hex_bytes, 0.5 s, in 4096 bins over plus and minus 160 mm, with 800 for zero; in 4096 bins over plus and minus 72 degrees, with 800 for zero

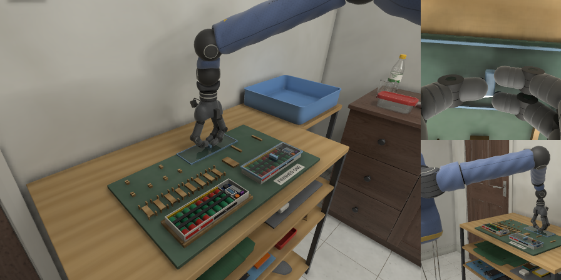R -4 491 820, 1 100 0, 74 0 68, 5, tips 0 -15 159, 15 12 160, -15 12 160. Base. Camera 520, 0 50 87, 100 -1 0

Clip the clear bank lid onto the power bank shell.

60A64760B8087FE801FFF80082C7E68007D87EE8007DA7EF800800800
